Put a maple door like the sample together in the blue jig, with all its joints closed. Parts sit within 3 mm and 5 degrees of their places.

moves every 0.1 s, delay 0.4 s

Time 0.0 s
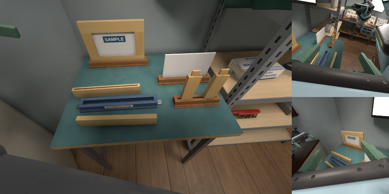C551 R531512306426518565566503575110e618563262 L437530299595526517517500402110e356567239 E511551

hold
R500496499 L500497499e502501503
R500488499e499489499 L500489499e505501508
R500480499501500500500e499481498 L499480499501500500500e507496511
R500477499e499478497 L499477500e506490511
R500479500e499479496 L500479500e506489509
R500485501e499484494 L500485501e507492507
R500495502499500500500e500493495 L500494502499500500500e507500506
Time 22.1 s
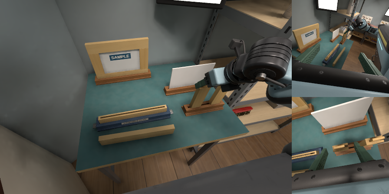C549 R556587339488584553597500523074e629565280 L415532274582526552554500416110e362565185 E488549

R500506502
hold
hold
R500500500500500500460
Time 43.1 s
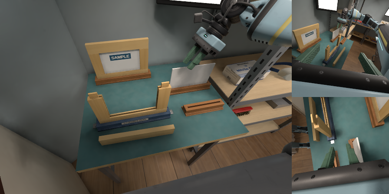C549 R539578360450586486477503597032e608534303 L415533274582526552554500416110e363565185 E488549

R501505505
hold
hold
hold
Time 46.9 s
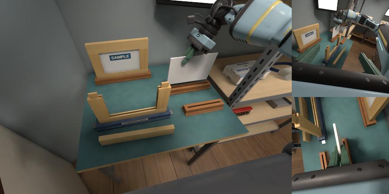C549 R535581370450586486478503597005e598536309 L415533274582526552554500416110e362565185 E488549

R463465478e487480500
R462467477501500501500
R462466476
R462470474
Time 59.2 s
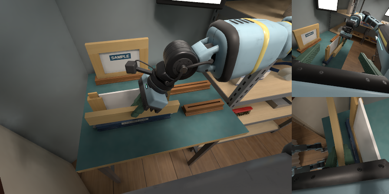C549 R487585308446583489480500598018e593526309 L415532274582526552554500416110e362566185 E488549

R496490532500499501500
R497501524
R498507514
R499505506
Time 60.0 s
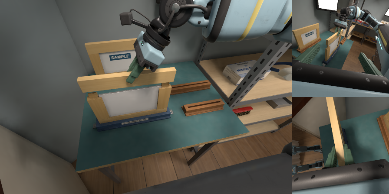C549 R484568326444582486478501597018e588523310 L415532274582526552554500416110e362565185 E488549

R501502500
R502504500
R501505500
R500505500501500499500
R499505500
R497503499
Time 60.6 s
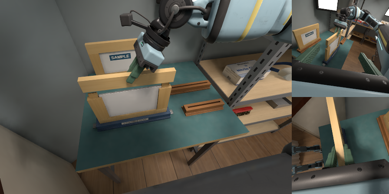C549 R484568326444582487478501597018e588523310 L415532274582526552554500416110e363565185 E488549

R496502499
R497501499500500499500
R499502500
R501503500500500499500
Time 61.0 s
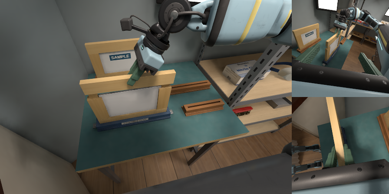C549 R484571326445583487478500597018e588524310 L415532274582526552554500416110e363565185 E488549

R502505500
R501505500
R501505500
R501505500
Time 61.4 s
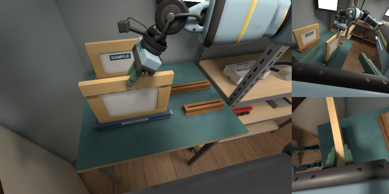C549 R483572326446583487478500597018e586524311 L415532274582526552554500416110e363565185 E488549

R500506500
R500506500
R500505500
R500503500
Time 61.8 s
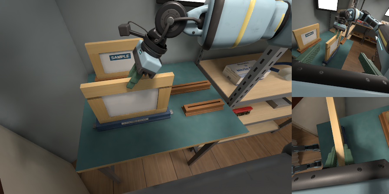C549 R483574326446584487478500597018e587525311 L415532274582526552554500416110e363565185 E488549

hold
hold
R500500500
hold
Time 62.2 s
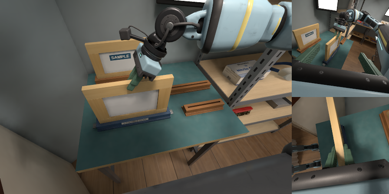C549 R483576326446584488478500597018e587526311 L415532274582526552554500416110e363565185 E488549

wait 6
R500500500500500500523
hold
hold
hold
hold
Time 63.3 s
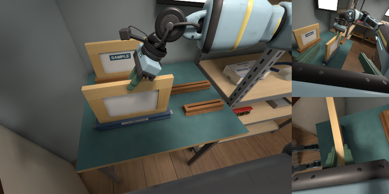C549 R483576326447584487478500597018e587526311 L415532274582526552554500416110e363565185 E488549

R502495500
R504487501
R507479500
R511475498500501500538
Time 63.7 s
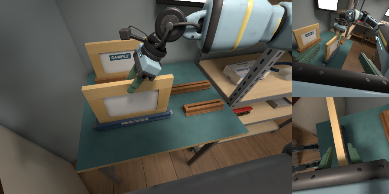C549 R483576326447584487478500597041e587526311 L415532274582526552554500416110e363565185 E488549

R519473492500503500500
R529474485500506500500
R535477479500508500500
R538480476500508501500e541491474
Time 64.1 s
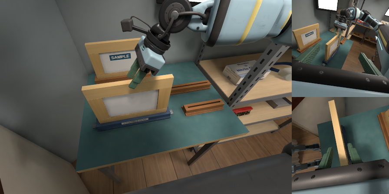C549 R485570326446584488478500598041e588524310 L415532274582526552554500416110e363565185 E488549

R539482475500508501500e541494471
R539484475499507500500e538499471
R535486477499506500500e533502473
R530487480499505500500e528503475
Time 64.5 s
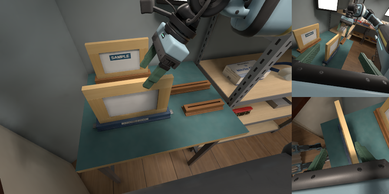C549 R498559319445583493487500599079e600519304 L415532274582526552554500416110e362565185 E488549

R523490485499503500500
R516494490500502500500
R508496495
R503499498
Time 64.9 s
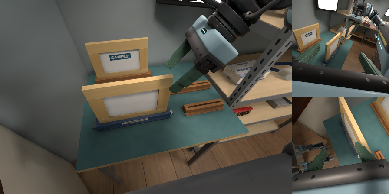C549 R514552309444583499498500600079e617519292 L415532274582526552554500416110e362565185 E488549

hold
hold
hold
hold
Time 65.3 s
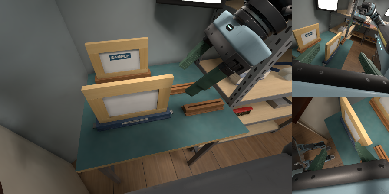C549 R520549305444583501501500600079e624520285 L415532274582526552554500416110e362565185 E488549

hold
hold
hold
hold
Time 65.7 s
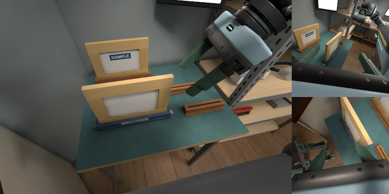C549 R520549305444583500500500600079e624520285 L415532274582526552554500416110e362565185 E488549

hold
hold
hold
hold
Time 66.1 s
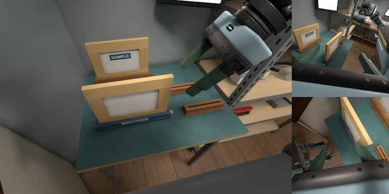C549 R520549305444583500500500600079e624520285 L415532274582526552554500416110e362565185 E488549

done
